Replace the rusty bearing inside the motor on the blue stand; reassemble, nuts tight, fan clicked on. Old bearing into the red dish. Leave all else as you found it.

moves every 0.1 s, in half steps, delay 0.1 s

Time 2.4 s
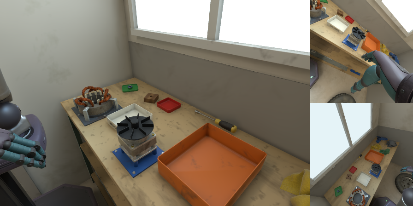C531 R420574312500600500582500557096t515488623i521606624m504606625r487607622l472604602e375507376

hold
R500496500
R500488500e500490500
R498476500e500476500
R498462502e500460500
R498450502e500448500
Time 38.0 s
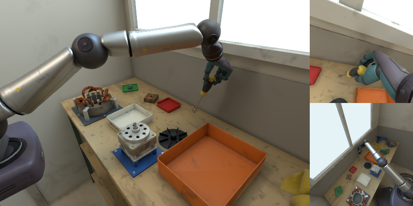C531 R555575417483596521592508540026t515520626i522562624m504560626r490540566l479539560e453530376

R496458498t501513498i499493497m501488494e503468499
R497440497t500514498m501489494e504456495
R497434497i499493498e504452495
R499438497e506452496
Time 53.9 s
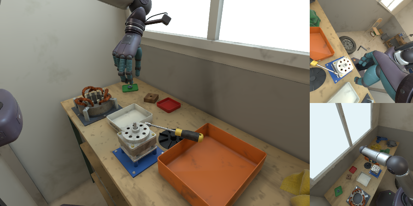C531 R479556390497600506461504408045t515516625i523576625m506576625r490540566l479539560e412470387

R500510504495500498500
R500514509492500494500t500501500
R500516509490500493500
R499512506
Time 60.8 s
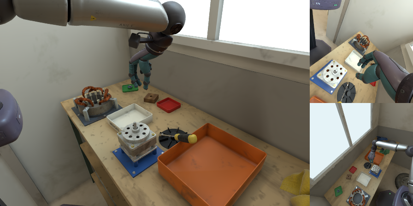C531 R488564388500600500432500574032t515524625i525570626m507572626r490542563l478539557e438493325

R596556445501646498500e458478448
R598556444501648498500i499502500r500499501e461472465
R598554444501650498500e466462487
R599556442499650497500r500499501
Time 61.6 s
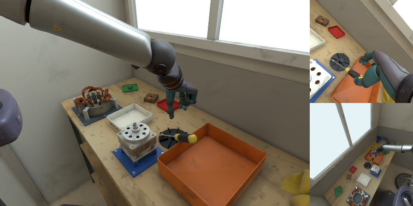C531 R517582371498600499570502571052t515513624i523580626m506580625r490540565l478539559e430485321

R553550469500580496500
R531550481500546496500
R512538492
R502524496499508497500
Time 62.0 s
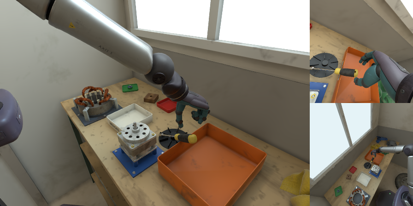C531 R526590367499600500593501536052t515513624i523580626m506580625r490540565l478539559e434482337

hold
hold
hold
hold
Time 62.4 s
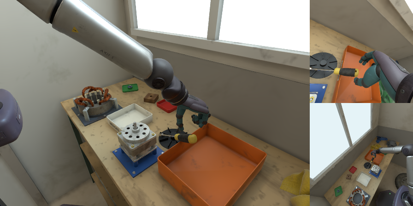C531 R526592366500600500594500534052t515513624i523580626m506580625r490540565l478539559e435483338

hold
hold
R497498501
R498496504
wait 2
R497498501
hold
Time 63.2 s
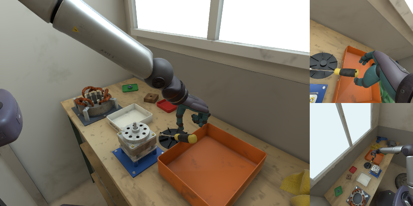C531 R526592367500600500594500534052t515513624i523580626m506580625r490540565l478539559e435483339

hold
R496520500
R496542500
R496562498
R498566499
R498558499499502497500
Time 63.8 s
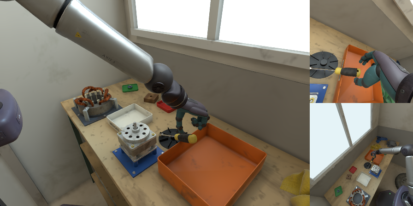C531 R526595367500600500594500534052t515513624i523580626m506580625r490540565l478539559e437486338

R497546501
R497528501
R496514500500500500500
hold
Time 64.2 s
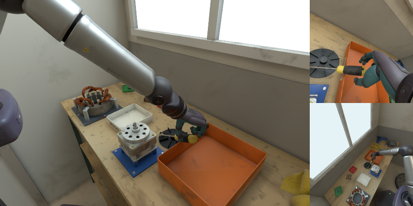C531 R526605367500600500594500534052t515513624i523580626m506580625r490540565l478539559e440490338

hold
hold
hold
Rt501514500i498491500
R498498499i499492501
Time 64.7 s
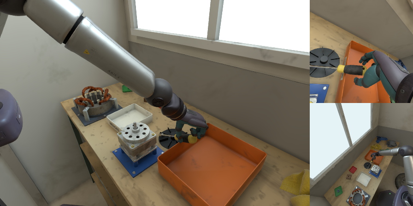C531 R526605367500600500594500534052t515513624i523580626m506580625r490540565l478539559e440491338

Ri499487498
Ri500487497
Rt501503500i499486497
Rt501505500i499487497
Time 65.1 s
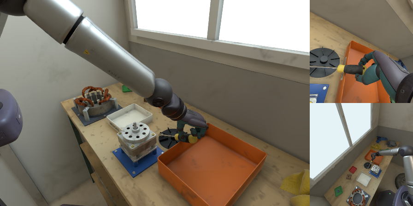C531 R526605367500600500594500534035t516525625i522569625m506580625r490540565l478539559e441491338

Rt502509498i499487496
Rt502514497i499487496
Rt502516497
Rt502518496
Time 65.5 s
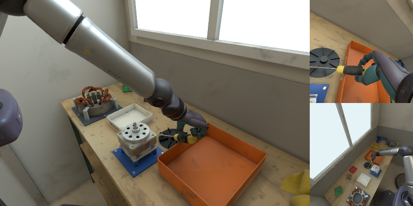C531 R526605367500600500594500534035t515522625i522564624m506580625r490540565l478539559e441491338

Rt503520496
hold
hold
Rt500501500i499493498
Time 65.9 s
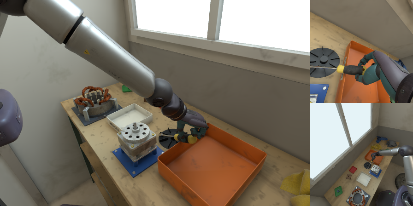C531 R526605367500600500594500534034t515524625i522565625m506580625r490540565l478539559e441491338

Rt500499500i500499500
Rt500497500i500502500m500502500
Rt500497499i500504500m500505500
Rt500491499i500511500m500507500
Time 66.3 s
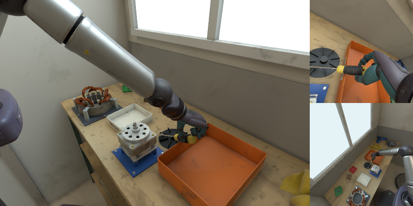C531 R526605367500600500594500534037t515521626i522566625m506581625r490540565l478539559e440491338

Rt500493499i501511500m500502500
Rm500497500
Rt500500499m500492500
Rt500501500
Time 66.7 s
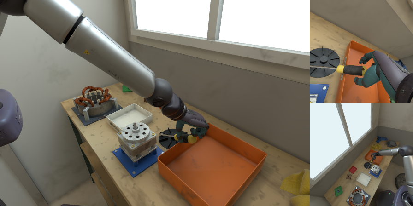C531 R526605367500600500594500534052t515514625i523577625m506585625r490540565l478539559e441491338

hold
R498500499
R500500500
R501502498
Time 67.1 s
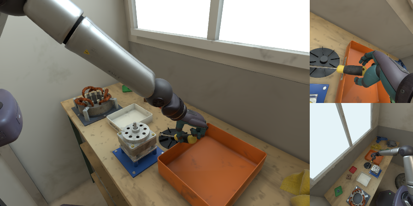C531 R526605367500600500594500534049t515515624i523578625m506578625r490540565l478539559e441491338

R501502498
R501502498
hold
hold
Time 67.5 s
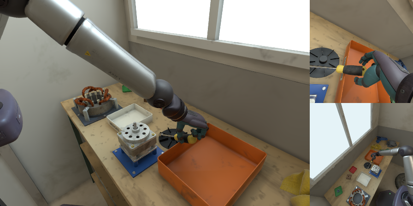C531 R526606366500600500594500534049t515515624i523578625m506578625r490540565l478539559e441492338

hold
Rt501507500i498493500
Rt501512500i499494501
Rt501511500i500489499
Ri500488498
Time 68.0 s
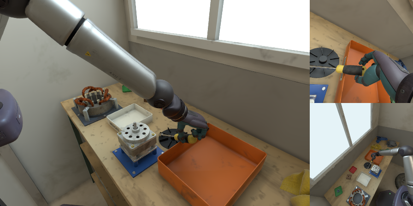C531 R527606366500600500594500534038t516523625i522573626m506578625r490540565l478539559e441492338

Rt501506500i499488498
Rt501508499i499488497
Rt502512498i499488496
Rt502515497i499487496
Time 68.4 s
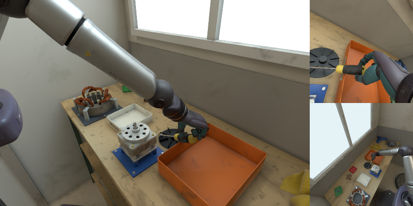C531 R526606366500600500594500534034t516523625i522566625m506578625r490540565l478539559e441492338

Rt502516497
hold
Rt502517496
hold
hold
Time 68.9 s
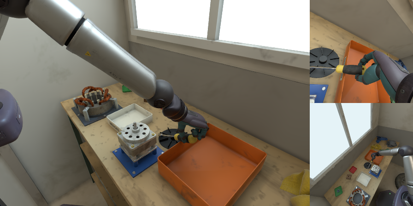C531 R526606366500600500594500534033t515524625i523566625m506578625r490540565l478539559e441492338

R494488504502498501500
R487474509504498502500
R477452521508496506500
R467434533511496509500
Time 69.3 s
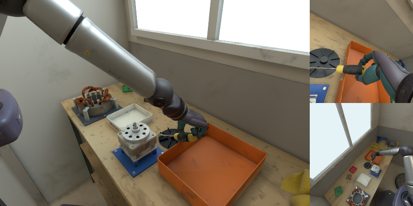C531 R526604367500600501594500535033t515525625i523566625m506578625r490540565l478539559e441491337

R455416550516498514500
R444404565519498515500
R437396577523500517500
R434394582523500517500
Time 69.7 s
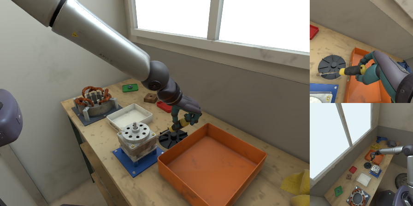C531 R521594373494600507593503536032t514525625i523566625m506578625r490540565l478539559e435484337

R439386576519500515500
R447380564514500513500
R458386549511500509500
R469404534
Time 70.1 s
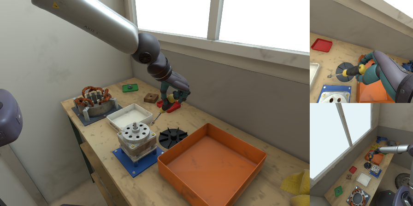C531 R511576386486597518593507536032t514525625i523566625m506578625r490540565l478539559e427474338

R479436521
hold
hold
R497494501
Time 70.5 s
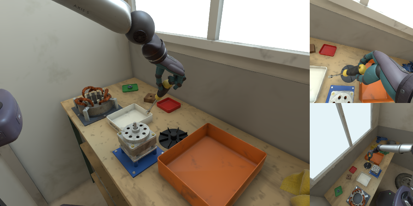C531 R507566390484597520593507536032t514525625i523566625m506578625r490540565l478539559e420468340

R498496499502500501500
hold
hold
R497478501508500506500
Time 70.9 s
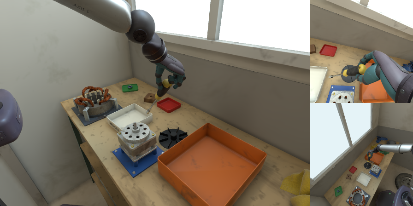C531 R507565390484597521593508536032t514525625i523566625m506578625r490540565l478539559e420468340

R497456501517498512500
R497432503526498521500
R497420501530500525500
R495420502530500525500
